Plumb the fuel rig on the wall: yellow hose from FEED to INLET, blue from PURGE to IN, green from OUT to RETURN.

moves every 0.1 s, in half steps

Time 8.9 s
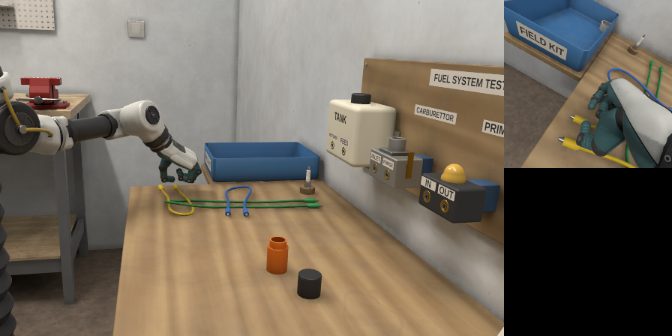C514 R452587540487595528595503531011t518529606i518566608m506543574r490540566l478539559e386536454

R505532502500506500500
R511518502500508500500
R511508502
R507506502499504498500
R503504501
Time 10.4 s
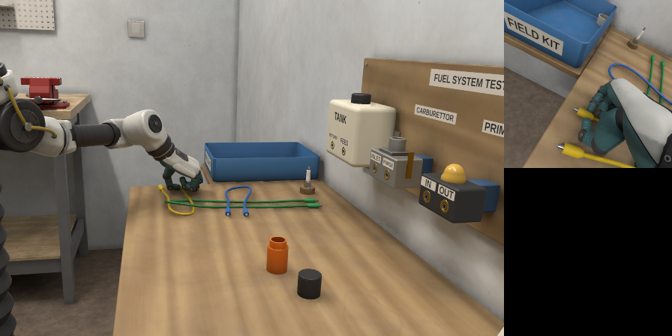C514 R454592541489595528596503527002t518534606i518559608m506543574r490540566l478539559e388535457

Rt502513492i503487492m500500497l501500497
Rt502514492i503486491m500500497r500500497
R500494500501502502500t501511495i501489494m500500497r500500497l501501497
R501488502501506502500t501506498i501493497m500500497r500500497
R505470509499512503500m500500497r500500497l500500498
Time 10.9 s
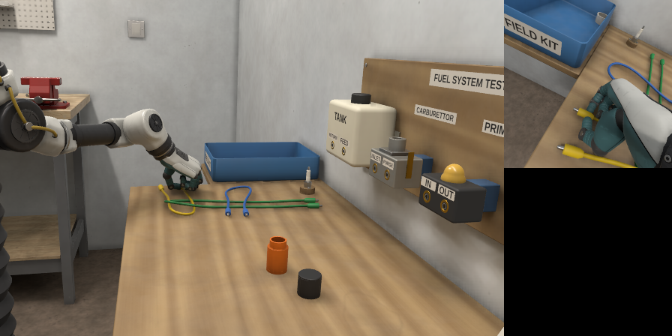C514 R455591541489595528597504524000t518535606i518557607m506543569r490540561l479540555e388535457

R510450518498518505500m500500497r500500497l500500498
R524426526499526509500m500500497l500501498
R537410527499534511500m500500497r500501497l500501498
R550404517498540511500
R559406501498540511500m500501498l500501498
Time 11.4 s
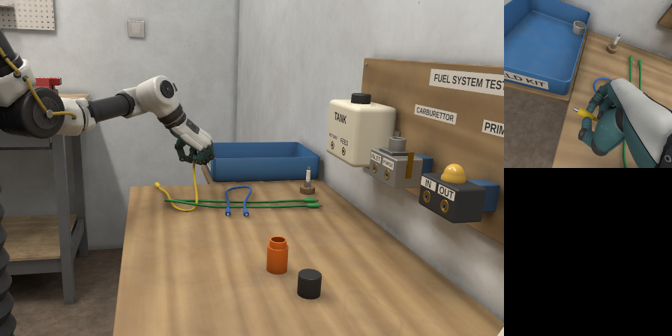C514 R463573546489595530599512498000t518535606i519557607m506543565r490541557l478541552e393531466

R566410482498540511500t500507497r500501499
R569414468497540510500t500506497
R570422453497542510500m500501499r499501499
R570430444497540510500t501506497r499502499
R563438442496536508500
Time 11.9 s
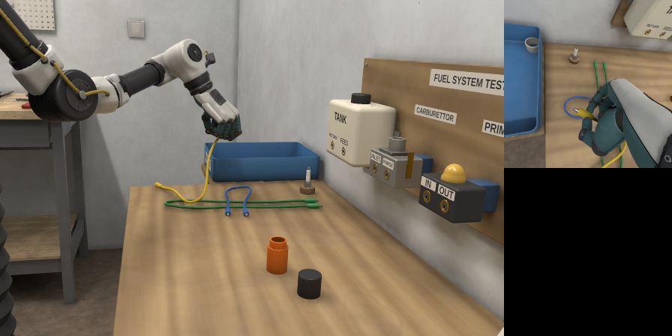C514 R481554536491594532591520465001t517535606i519557607m506545563r490542556l478542551e408524470

R552446448496530508500t501508496i501492496
R536458462498522505500t501507497i501493497
R519470476499514504500
R507482489
hold
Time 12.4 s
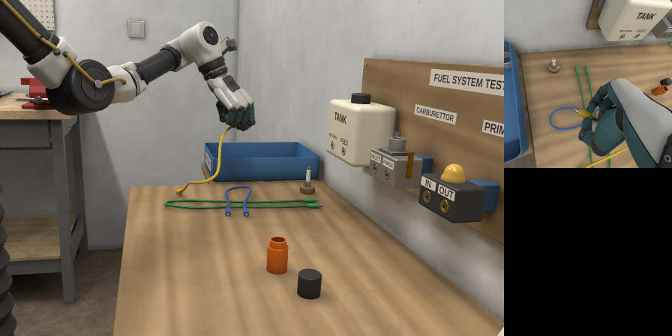C514 R488547529492594532585524452001t518535606i518557608m506545563r490543556l478542551e416519469

hold
hold
hold
hold
B500496498
B499487495
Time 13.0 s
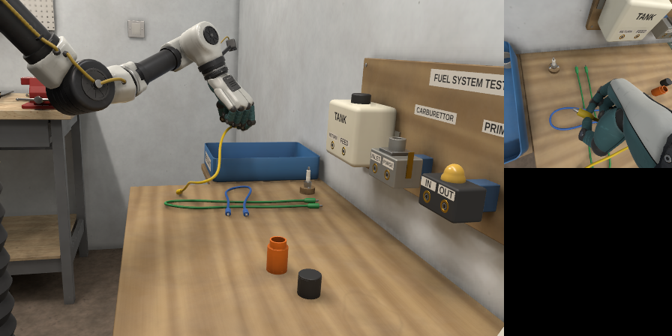C514 R488547529492594532585523453001t518535606i518557608m506545563r490543556l478542551e417519469

B499476490
B498467486
B497460483
B497456482
B497457482
